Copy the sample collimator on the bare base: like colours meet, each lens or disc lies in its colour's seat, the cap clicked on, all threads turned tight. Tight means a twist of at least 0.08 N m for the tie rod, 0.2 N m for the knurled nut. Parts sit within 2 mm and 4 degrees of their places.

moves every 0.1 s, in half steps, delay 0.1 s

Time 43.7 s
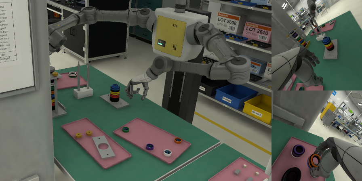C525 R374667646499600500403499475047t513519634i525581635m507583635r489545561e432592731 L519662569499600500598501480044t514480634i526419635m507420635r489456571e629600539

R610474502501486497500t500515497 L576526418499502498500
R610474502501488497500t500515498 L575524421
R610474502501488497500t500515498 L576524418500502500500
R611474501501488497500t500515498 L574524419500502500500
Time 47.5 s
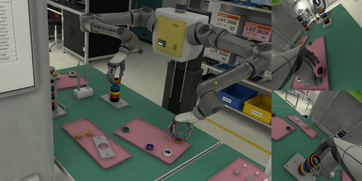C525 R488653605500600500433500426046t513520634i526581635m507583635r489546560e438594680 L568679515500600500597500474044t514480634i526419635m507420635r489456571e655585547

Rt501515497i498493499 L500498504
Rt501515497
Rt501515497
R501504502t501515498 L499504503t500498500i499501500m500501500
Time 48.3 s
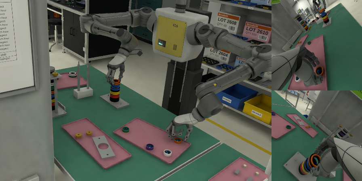C525 R488656605500600500433500426047t513519634i525581635m507583635r489546560e438596680 L568682516500600501597500474037t514475634i525421635m507422635r489456571e655587547

R501514504t500515497
R501506502t500515497 Lm500499500
Rt500515498
Rt500515498
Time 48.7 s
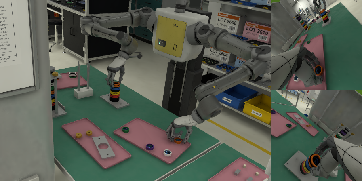C525 R488660605500600500433500426047t513520634i525581635m507583635r489546560e438598680 L568683516500600500597500474039t514477634i525421635m507422636r489456572e654588547

Rt500515498
Rt500515497i500493499
Rt500515497
Rt500515497
Rt500507499i499496499m500496499 Lt500497500i500503500m500504500
Rt500500501i499500500m500499500 L500496504t501496500i500505500m500505500
R500498504t500499500i500501500m500501500 Lt501496500m500505500
Ri500501500 L501498502t501497500i500505500m500505500
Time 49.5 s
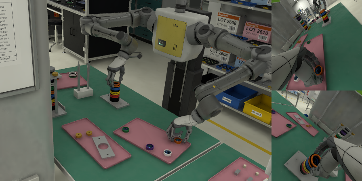C525 R488660605500600500433500426048t513518634i526582635m507583635r489546560e438598680 L568683516500600500597500474034t514475634i525424635m507424635r489456572e654588547

Rt500500499i500501500m500501500 L501500502t500497500i500505500m500505500
R501498502t500499500i500502500m500501500 Lt500502500i500505500m500501500
R501490502t499495500i500505500m500505500r500500501 Lt500498500i500501500m500501500r500500499
R501476502i500505500m500506500r500498505 Lt501491498i499502499m500503498r500500498
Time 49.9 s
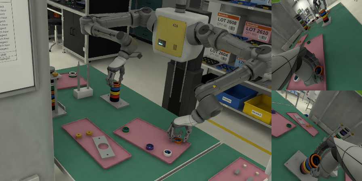C525 R488660605500600500433500426051t513517634i526583635m507585635r489546560e438598680 L568683516500600500597500474029t515474634i526429636m507428636r489456572e654588547

R493466515500502500500i500504500m500504500r500499506 Lt501485497i499504499m500506498r500500497
R479462540500506500500t500499500m500501500r500499506 Lt501485496i499505498m500507497r500500497
R462468565500510500500m500499500r500499506e480482561 L498490505t501486497i499507498m500508498r500500497
R452478582500510500500r500499505 L493476511t501487497r500500497
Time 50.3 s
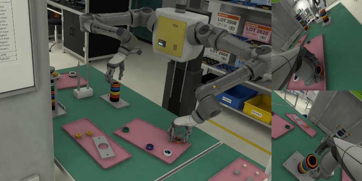C525 R486654608500600500431500427060t512513634i526588635m507590635r489545566e437594683 L568684516500600501597500474027t515472634i525428635m507428635r489456569e654588547

R446488590500510500500 L481464524t501487497r500500497
R441492594500512500500 L463460544500498500500t501487497r500500497
R437498590502512499500 L446464561t501486497r500499497
R428502580502510499500 L434466576500498500500t501486497r500499497
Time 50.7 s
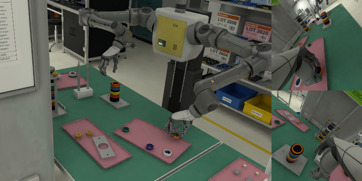C525 R475651626500600499426499433060t512513634i526589635m507589635r489544571e432590704 L564678520500600500597500475027t515472634i525429635m507429636r489456565e655584547

R420508571502510499500 L428468582500498500500t501486497r500499497
R412514563501510502500 L427468585501496502500t501486497r500499498
R409520553501510502500 L427470585t501486497
R405524544500512500500 L427470585t501486497r500498499e460522483
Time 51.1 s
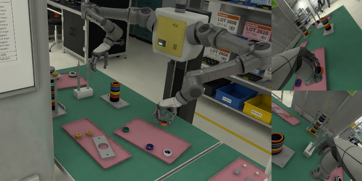C525 R459652641500600500421500438060t512513634i526589635m507589635r489544571e432584729 L549671536500600500597500477027t515472634i525429635m507429636r489455561e651584545

R403526538500512500500 L426470583500498500500t501486497e450524480
R402528534500510500500 L426470583500496500500t501486497
R401528533498510501500 L428470582t501486496
R402528530498512501500 L428470582501496502500t501486496
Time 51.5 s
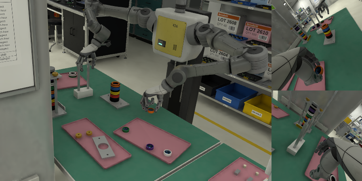C525 R438658649500600501417501445060t512513634i526589635m507589635r489544571e435582744 L534665554501600500598499478027t515472634i525429635m507429636r489453560e642589542

R402528530499512503500 L428470582t501486497
R404530529501510502500 L429470584t500487497
R402528530500510500500 L428468582501498502500t500487497
R402528530498512501500 L428470582t500486497
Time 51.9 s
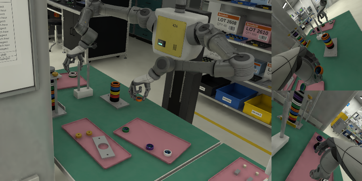C525 R418664655500600501413500451060t512513634i526589635m507589635r489544571e437582750 L518659571500600500598500480027t515472634i525429635m507429636r489453560e626598538

R407526530499512503500 L428470582500498500500t500486497
R412526528499510503500 L429470584500498500500t500486497
R424522524499510503500 L431472579499496503500t500486497e389514511
R437518519499510503500 L436476575t500486497
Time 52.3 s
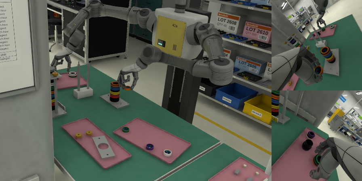C525 R397671662500600500409500458060t512513634i526589635m507589635r489544571e438584751 L503653588500600500598500482027t515472634i525429635m507429636r489453560e604604538

R456512514500510500500 L445482565501498502500t500486496
R473508508500508500500 L454494555t500486496
R486502503 L468504540500498500500t500486496
R496498501499502503500 L483512523t500486497i500506499
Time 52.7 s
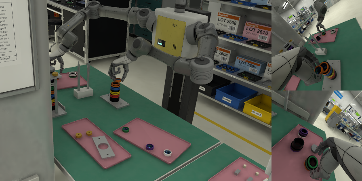C525 R386674665501600500407501464060t512513634i526589635m507589635r489544571e437586749 L490650602500600500599500484027t515472634i525429635m507429636r489453560e585606542

R502496499 L495512510t500486497
Lt500486497
Lt500486497
Lt500486496
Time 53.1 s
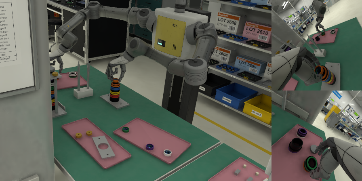C525 R385674665500600500406500465060t512513634i526589635m507589635r489544571e437587749 L487652605500600500599500485027t515472634i526429635m507429636r489453560e581609544

Lt500486496
Lt500486496
Lt500487497
Lt500487497
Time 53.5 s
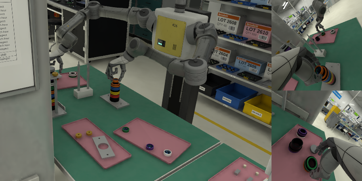C525 R385674665500600500406500465060t512513634i526589635m507589635r489544571e437587749 L487652605500600500599500484027t515472634i526429636m507429636r489453560e581609544

L504498499500498500500t500487497
R506496498 L506498498t500486497
Lt500486497
Lt500486497
Lt501486497
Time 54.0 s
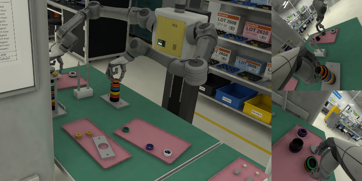C525 R386674665500600500406500465060t512513634i526589635m507589635r489544571e437587749 L488652605500600500599500485027t515472634i526429636m507429636r489453560e581609544

Lt501486497
Rt500501500i500499500m500499500 Lt501486496
R504506499t500503500 L503506501t501486496
R504516499t500508500i500496500m500497500r500500499 L501514502t501486496
R504524500t500501500i500499500m500499500r500500501 L500516500t501487497
R504526500 L502512499t501487497
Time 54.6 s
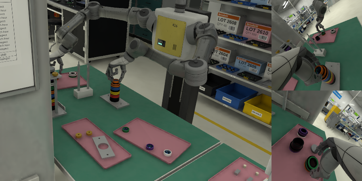C525 R386676665500600500406500465056t513516634i526587635m507588635r489544571e437588749 L488654605500600500599500485027t515472634i526429636m507429636r489453560e581610544

R504522499 Lt501487497
R504514499 Lt501486497
R503506501 Lt501486497
R503500501 Lt501486497
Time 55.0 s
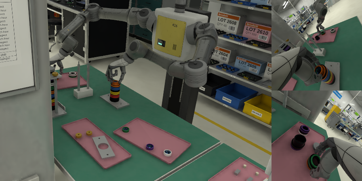C525 R386681665500600500406500465056t513515634i526587635m507587635r489544572e436590748 L487655605500600500599500485027t515472634i526429636m507429636r489453560e581611544

Lt501486497
Lt501486496
Rt500501500i500499500m500499500 Lt501488497m500506497
Rt501504500i500495500m500496500 L503498501t500495499i499502499m500503499
R502498499m500495500 L503496501t500501500i500499500m500500501
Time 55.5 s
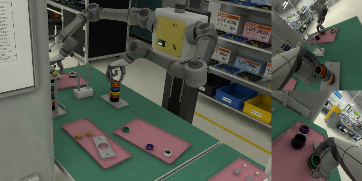C525 R386681665500600500406500465056t513515634i526587635m507587635r489544572e437591748 L487655605500600500599500485027t515472634i526429636m507429635r489453560e581611544

Rt501504500i500495500m500495500 Lm500499500
Rt500499500i500495500m500499500 Li500499500m500499500
Ri500498500m500501500 Lt500501500i500499500
Rt500506499m500498499r500500499 Lt500502500i500497500m500498500
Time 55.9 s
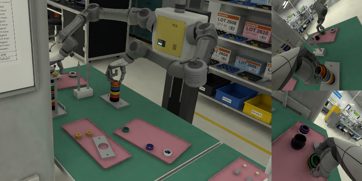C525 R386681665500600500406500465049t513517634i526581636m507583635r489544572e436591748 L487655605500600500599500485030t515474634i526427636m507427636r489453560e581611544

Rt501513499i499497500m500495499r500500497 L504486499500498500500t499506500i500493500m500493500r500501502
Rt501517498i499494499m500492499 L504472494500492500500i500493500m500492500r500503506
R503498501t501514498r500500497 L509470473500484500500t499503500m500495500r500503507
R504498500t501515497i499491498m500491498r500500497 L516480447500476500500r500502507
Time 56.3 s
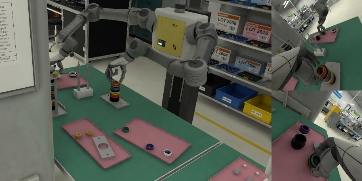C525 R386681665500600500406500465047t513519634i526581636m507583635r489544569e436591748 L488653605500600500599500488041t514478634i526421636m507421636r489454563e581610544

R508486499t501515498r500500497 L523502425500474500500r500501505
R516472496502496499500t501515498r500500497e499482503 L527522411500472500500
R538460492500494500500t501515498r500501497e501474504 L528534404500472500500i499500500r500500502e564510489
R565460486500490500500t501516497i499493499r500501497 L528540404500470500500
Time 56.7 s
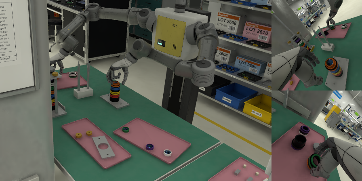C525 R387679664500600500407500464047t513518634i526580635m507582635r489544566e437589748 L491652591500600500600500506043t514479634i526419636m507419636r489457570e590609541

R590462479500490500500t501516497r500501497 L526540405498470501500
R605466478502488499500t501516497r500501497 L527542407498472501500
R611466476502488499500t501515498 L527540407498472501500
R612466475500488500500t501515498r500501498 L526542405500472500500
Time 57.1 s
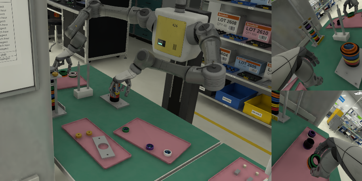C525 R404672661499600500409499458047t513519634i526580635m507582635r489545562e438584751 L496661570500600500596500527043t514479634i525419636m507419636r489457571e603612540

R614466473499490498500t501515498 L527542407500472500500e535510502
R614468473501490497500t501516497 L527540407498472501500
R610468470502488499500t501516497 L525538412498470501500
R609468466502488499500t501516497 L522536417498470501500
